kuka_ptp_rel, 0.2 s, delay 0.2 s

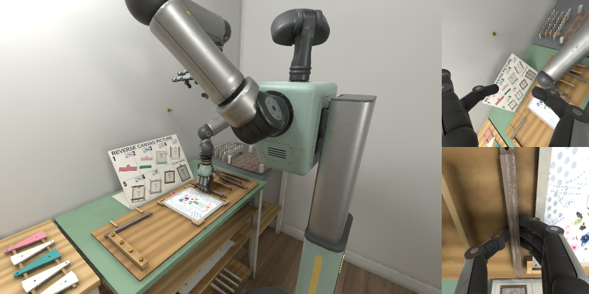R joints 82 15 -110 87 -68 -7 70, 500 -55 28, 0 0 -100, -4 100 0, 11, tips 0 -16 144, 23 13 146, 0 13 147, -23 13 147. L joints 146 33 -99 128 -62 2 -146, 498 13 547, 68 -35 -65, -73 -45 -52, 53, tips 0 36 132, 23 -103 129, 0 -34 134, -23 -102 129. Torso joints 795. Base. Camera -177 715 611, 57 -76 -32, -79 -61 2

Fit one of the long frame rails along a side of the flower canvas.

R: PTP_REL {A1 2.56, A2 -0.32, A3 0.75, A4 2.76, A5 -1.74, A6 1.49, A7 2.98}
R: GRIP(0.0)
L: PTP_REL {A1 -0.03, A2 0.07, A3 -0.02, A4 0.10, A5 0.02, A6 -0.06, A7 0.01}
L: GRIP(53.3)
